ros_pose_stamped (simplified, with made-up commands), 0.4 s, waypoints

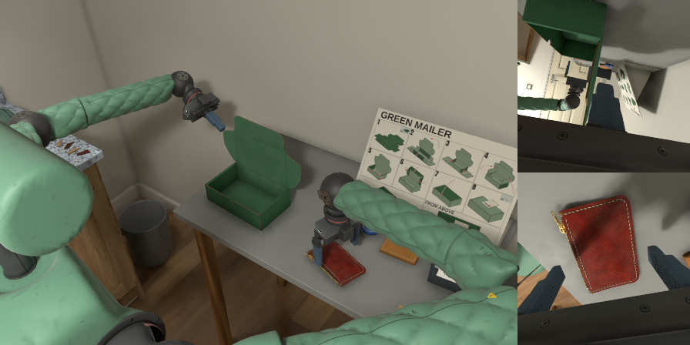R 699 -127 53, 0 0 -100, 94 -33 0, 110. L 861 408 162, -10 -88 -47, 99 -11 0, 0. Base. Camera -44 -540 1007, 58 52 -63, 62 -78 -7
right_pose: {position: {x: 0.6992, y: -0.1269, z: 0.0533}, orientation: {x: 0.815, y: 0.579, z: -0.001, w: 0.001}}
right_gripper: {position: 0.1097}
left_pose: {position: {x: 0.8606, y: 0.4082, z: 0.1623}, orientation: {x: 0.638, y: 0.572, z: -0.384, w: 0.344}}
left_gripper: {position: 0.0000}
base: {forward: 0.0000, left: 0.0000, turn_left: 0.000}

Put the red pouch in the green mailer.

right_pose: {position: {x: 0.6969, y: -0.1277, z: 0.0103}, orientation: {x: 0.813, y: 0.582, z: -0.002, w: 0.001}}
left_pose: {position: {x: 0.8609, y: 0.4081, z: 0.1622}, orientation: {x: 0.638, y: 0.572, z: -0.384, w: 0.344}}
